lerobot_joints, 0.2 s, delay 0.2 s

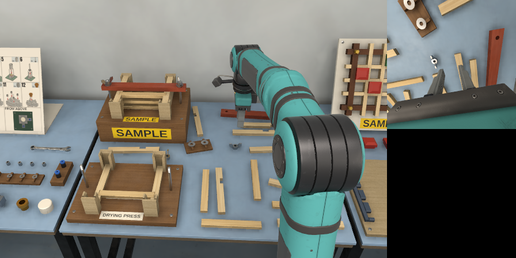R joints 0 8 99 1 73 97, 730 1 80, 0 2 -100, 99 -14 0, 34. Camera -200 213 802, 78 -5 -63, -8 -100 -2
{"j1.pos": 0.3, "j2.pos": 8.1, "j3.pos": 98.7, "j4.pos": 1.0, "j5.pos": 73.1, "j6.pos": 97.3, "grip.pos": 31}

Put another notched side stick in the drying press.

{"j1.pos": 7.2, "j2.pos": 14.0, "j3.pos": 93.7, "j4.pos": 0.3, "j5.pos": 72.0, "j6.pos": 90.6, "grip.pos": 31}
